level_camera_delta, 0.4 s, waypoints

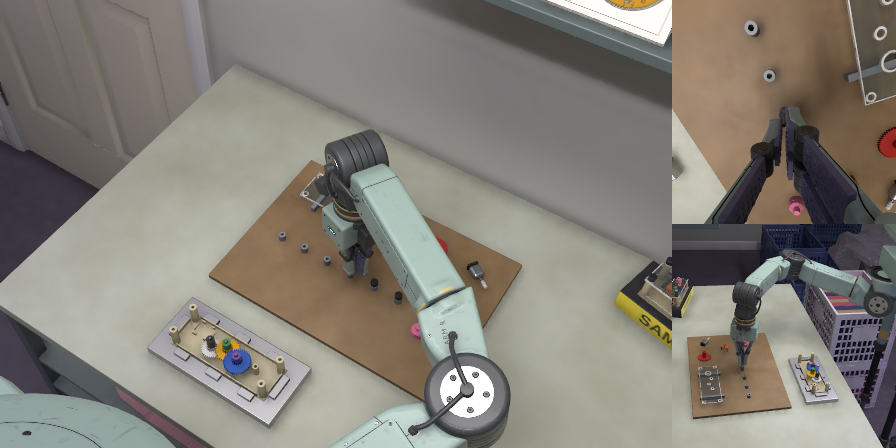R 34 1093 754, 0 100 0, 80 0 60, 3. Base. Camera 1148, 0 80 61, 100 -1 0

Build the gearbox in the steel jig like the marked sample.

R496451495500500500498 B500500500
